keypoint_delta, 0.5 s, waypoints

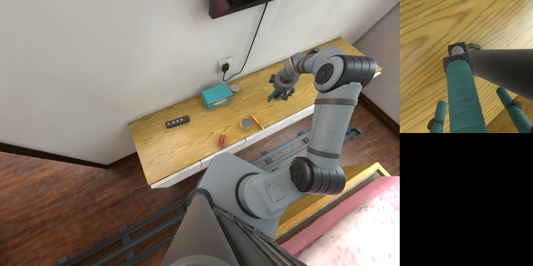R 480 684 527, 30 93 23, 74 -38 56, 102. Base. Camera 1293, 0 93 36, 100 0 0

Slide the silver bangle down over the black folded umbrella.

R440415456494501496506499500 B500500500
